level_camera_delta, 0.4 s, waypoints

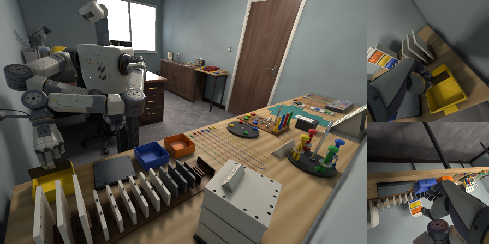R -315 404 726, 46 -1 -89, 63 71 32, 27, tips 15 26 125, 21 67 125, 4 68 125, -12 69 122, -28 71 109. L -431 423 446, 3 100 -3, -61 4 79, 0, tips 15 -39 124, 24 -52 126, 6 -53 125, -10 -42 56, -22 -41 51. Base. Camera 1314, 4 44 90, 100 -8 0

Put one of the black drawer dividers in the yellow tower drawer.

R500499501501500499499t500500500i500500500m500500499r500500500l500500500 L500506504500500500500t501484494i498510496m500507496r500500500l501500500 B500500500
